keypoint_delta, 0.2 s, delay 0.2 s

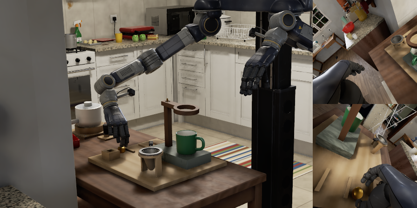R -158 613 1920, 0 100 0, 42 0 -91, 39, tips 15 19 125, 24 74 126, 6 74 126, -10 40 66, -21 39 59. L 312 364 1668, 0 100 0, 77 0 63, 96, tips 15 12 123, 21 -106 124, 4 -106 125, -13 -107 122, -28 -104 102. Base. Camera 1525, -1 24 97, 100 3 0

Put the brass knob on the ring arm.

R500526499503499495498499504t500501500i500499500m500499500r500500500l500500500 L500500500 B500500500
